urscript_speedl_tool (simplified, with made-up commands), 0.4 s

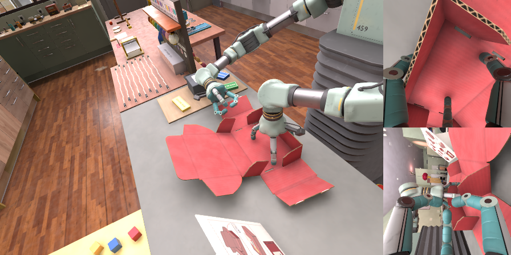R 23 537 646, 34 11 -93, 35 91 23, 20, tips 0 -18 133, 16 9 132, -16 9 132. L 158 633 509, 3 100 1, -22 1 -98, 132, tips 0 76 146, 59 -34 148, -68 -37 145. Base. Camera 650, -16 68 72, 97 23 0

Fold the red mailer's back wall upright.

right: speedl(in_tool([-0.002, -0.001, 0.001, 0.01, 0.00, 0.00]), a=5)
right: rq_move(218)
right: set_thumb([0.000, 0.000, 0.000])
right: set_index([0.000, 0.000, 0.000])
right: set_middle([0.000, 0.000, 0.000])
left: speedl(in_tool([0.000, 0.000, 0.000, 0.00, 0.00, 0.00]), a=5)
left: rq_move(43)
left: set_thumb([0.000, 0.009, -0.002])
left: set_index([0.011, -0.006, -0.002])
left: set_middle([-0.012, -0.006, -0.003])
set_base([0.000, 0.000, 0.000])
